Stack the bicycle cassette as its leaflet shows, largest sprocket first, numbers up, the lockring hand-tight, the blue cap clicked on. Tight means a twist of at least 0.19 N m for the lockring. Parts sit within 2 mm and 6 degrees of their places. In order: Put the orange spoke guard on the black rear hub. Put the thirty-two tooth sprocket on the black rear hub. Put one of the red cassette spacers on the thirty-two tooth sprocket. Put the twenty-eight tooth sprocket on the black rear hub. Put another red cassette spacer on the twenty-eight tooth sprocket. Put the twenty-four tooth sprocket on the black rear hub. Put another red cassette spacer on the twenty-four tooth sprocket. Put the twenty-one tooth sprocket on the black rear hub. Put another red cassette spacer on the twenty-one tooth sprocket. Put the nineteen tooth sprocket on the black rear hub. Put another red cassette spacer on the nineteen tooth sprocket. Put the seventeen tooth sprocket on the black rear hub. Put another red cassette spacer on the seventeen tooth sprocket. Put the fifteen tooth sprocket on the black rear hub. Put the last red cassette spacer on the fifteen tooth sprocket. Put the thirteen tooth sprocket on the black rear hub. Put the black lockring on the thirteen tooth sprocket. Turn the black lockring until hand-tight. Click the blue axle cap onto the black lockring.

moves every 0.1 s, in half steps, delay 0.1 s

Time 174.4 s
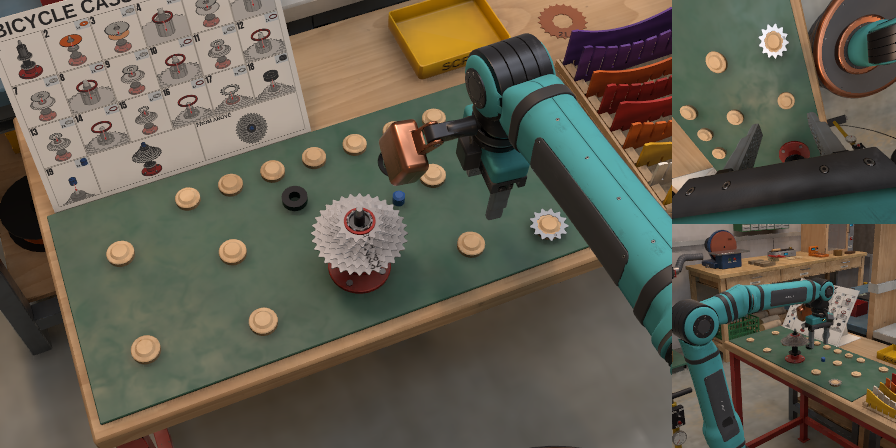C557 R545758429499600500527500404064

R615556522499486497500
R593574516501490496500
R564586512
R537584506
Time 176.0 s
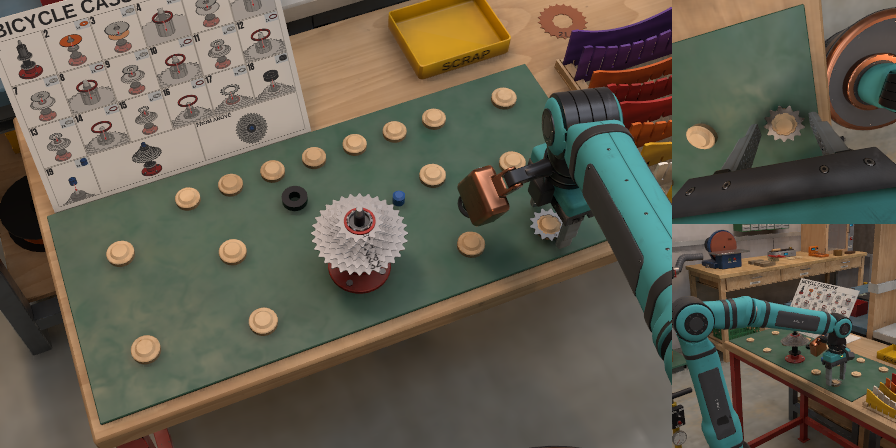C557 R571786435500600500535500406068

hold
hold
R501498498499498502460
R501498498499498502460
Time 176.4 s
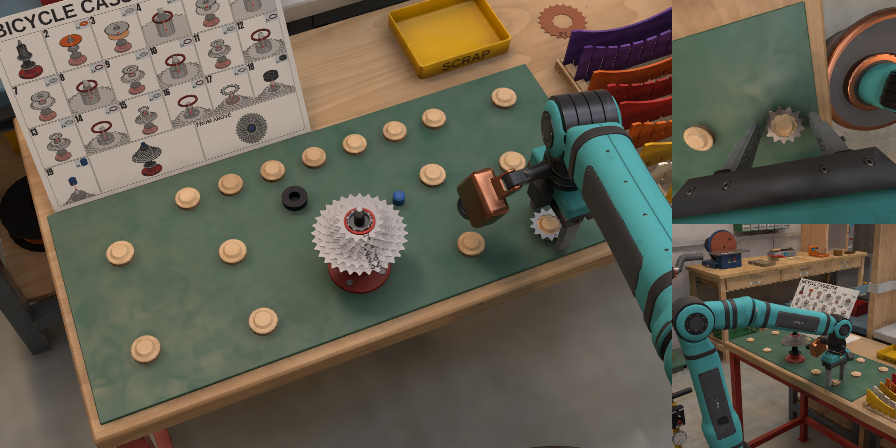C557 R571787435500600500535500406068

R501498498500500500460
R501498498500500500490
R499498497500500500490
R500498500500500500490
hold
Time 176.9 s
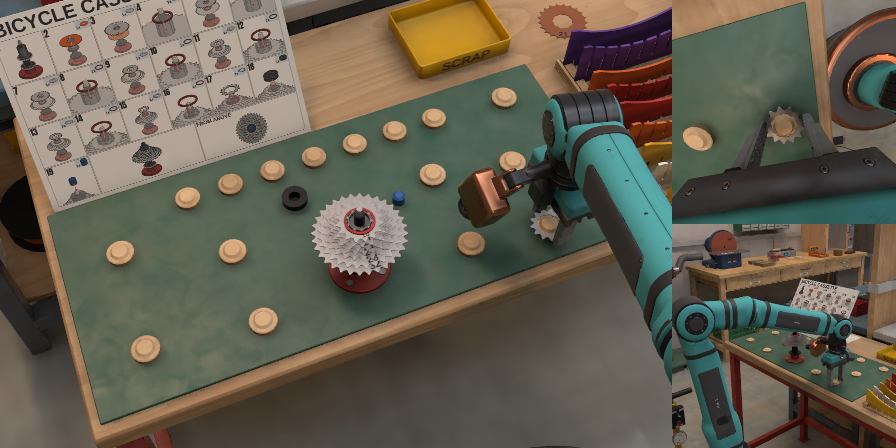C557 R571787435500600500536500407051

hold
R499498497
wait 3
R501480498
R501456498
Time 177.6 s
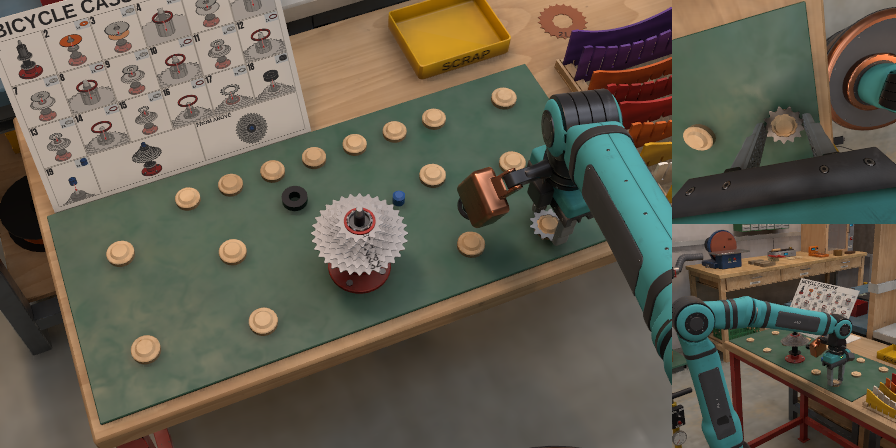C557 R571787435500600500536500407051

R499424497
R497400498
R486384496
R471378493
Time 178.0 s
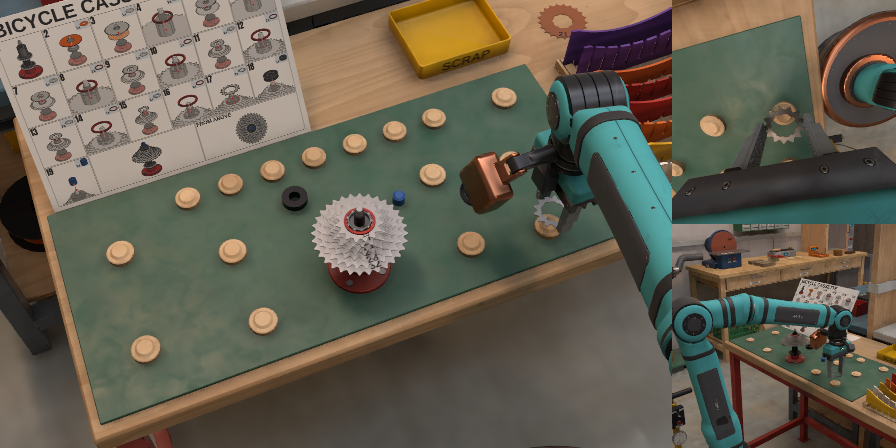C557 R570773434500600500536500407051

R447384489
R426396485
R403418479
R388440476
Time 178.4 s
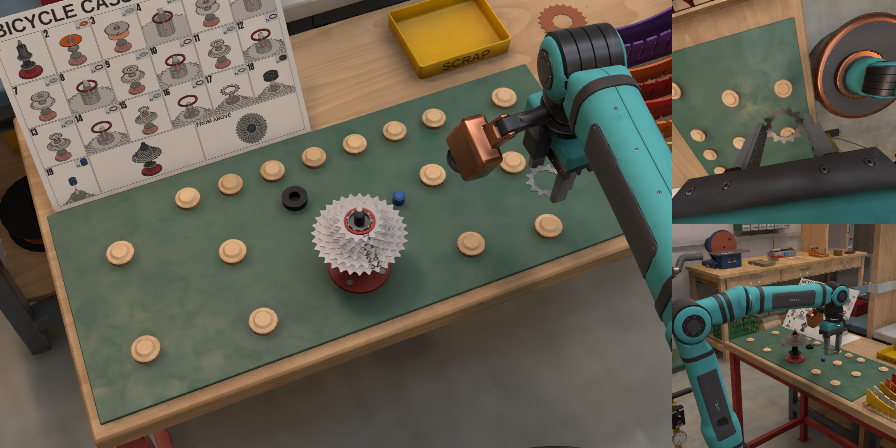C557 R560753432500600500536500407051

R376462473
R371478474
R369490473
R367494472501500503500
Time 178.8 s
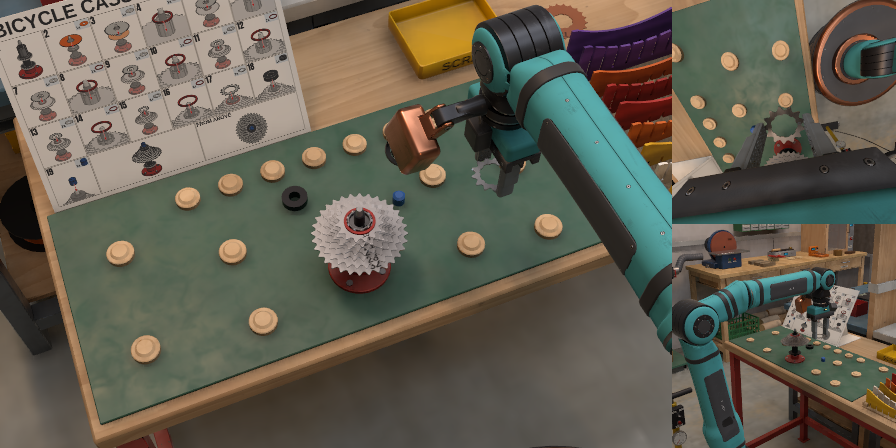C557 R538746428501600500536500407051

R367494472
R367496472
R374498473
R384504476
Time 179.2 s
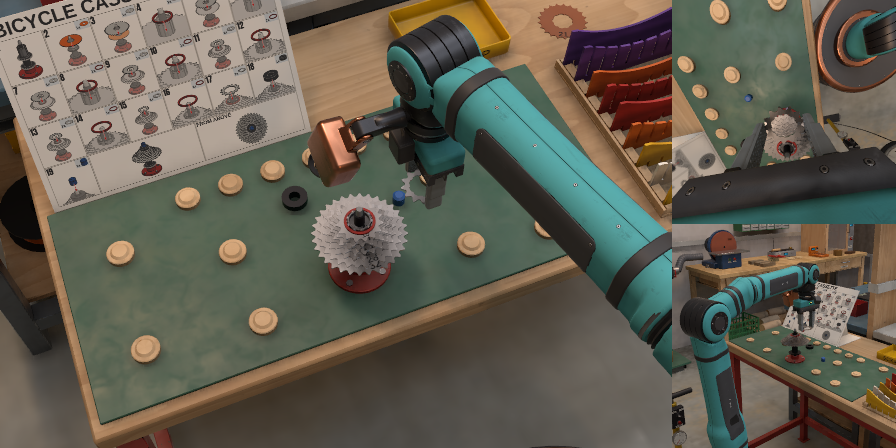C557 R515745423501600501536500407051

R414522481
R448544487
R478558493
R492556497
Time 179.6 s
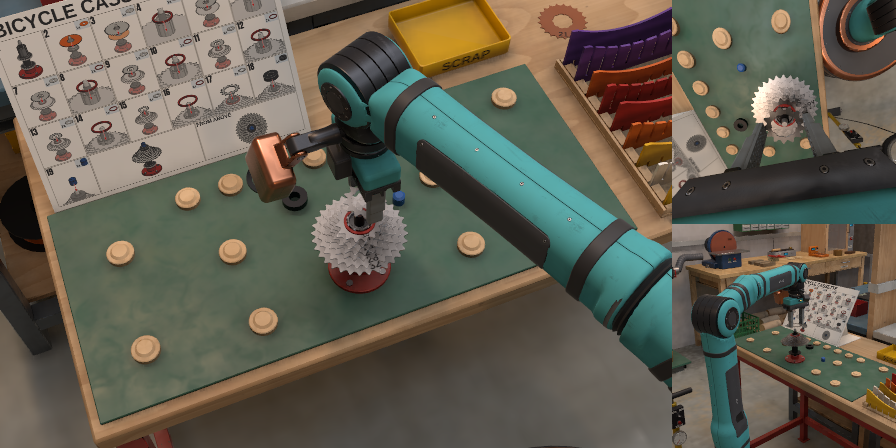C557 R501749420500600500536500407051

R499538497
hold
hold
hold
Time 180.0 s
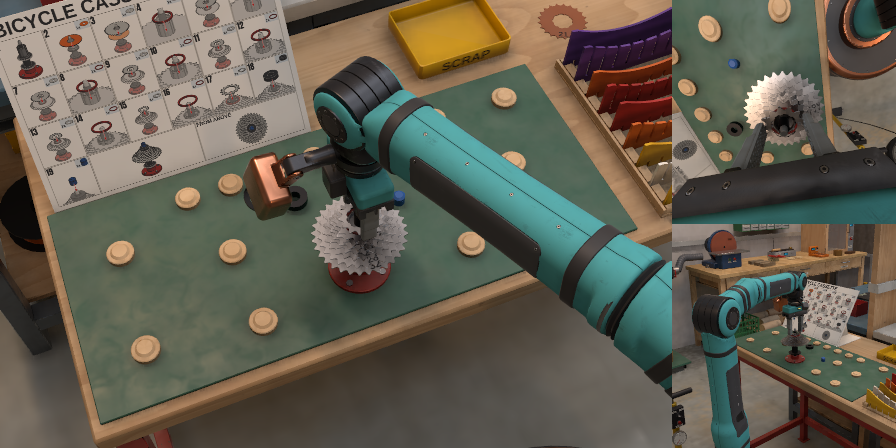C557 R500757420500600500536500407051

hold
R501500498
R501504498
R501506498
hold
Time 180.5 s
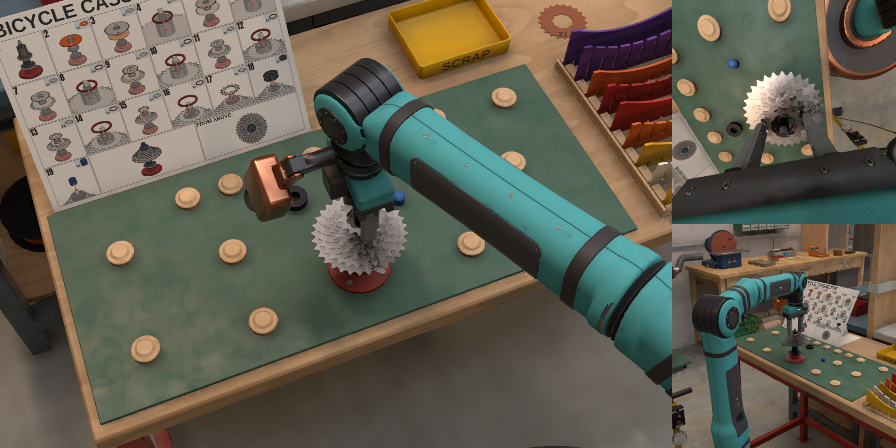C557 R500758420500600500536500407051

R503502499
R503502499
hold
hold
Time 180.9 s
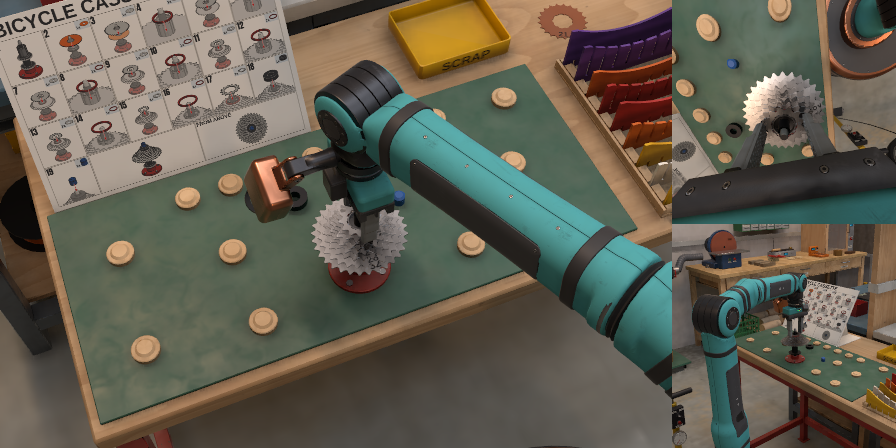C557 R500758420500600500536500407051

hold
R501498498500500500515
R501498498500500500514
hold
hold
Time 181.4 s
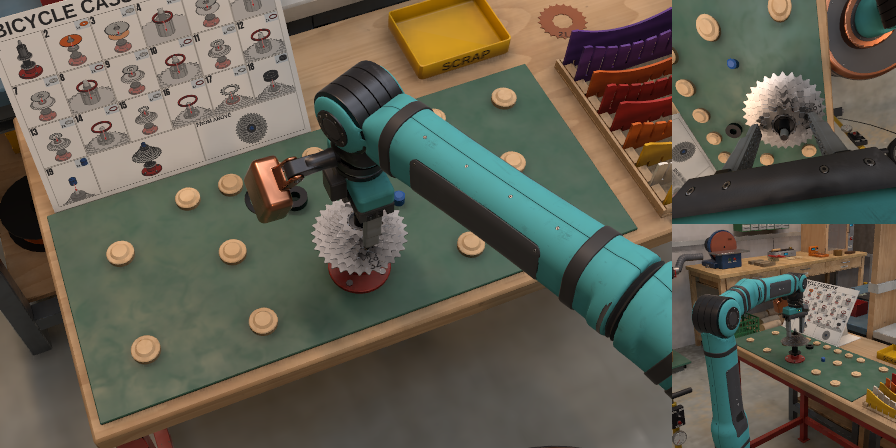C557 R500758420500600500536500407065

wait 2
R501474498
R499450502500498500503
R486434517500490500500
R470438538500480500493
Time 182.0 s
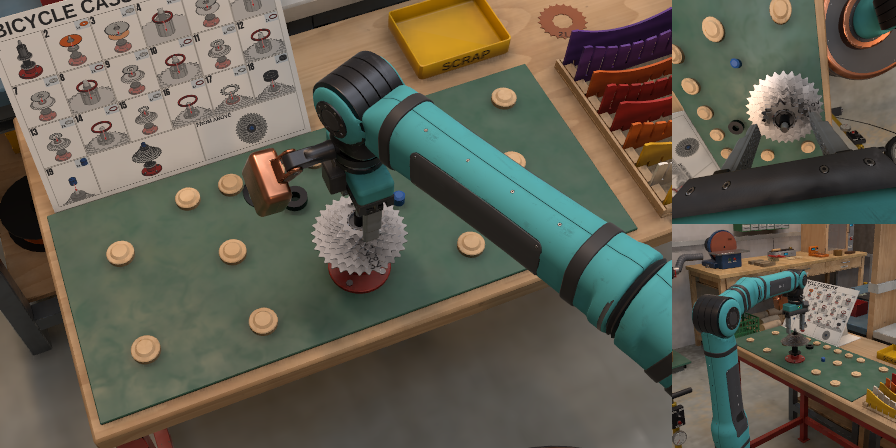C557 R500753420500600500536500407068

R450456560500468500500
R437472576500460500497
R433484583500456500500
R434492581500456500500
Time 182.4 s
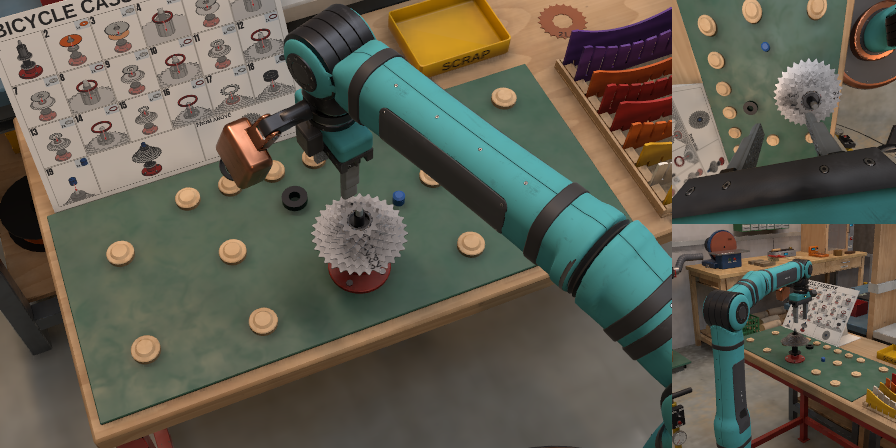C557 R490746431500600500555500416058

R442504572500456500500
R449520562500458500500
R460546550502470501500
R470570538502486501503
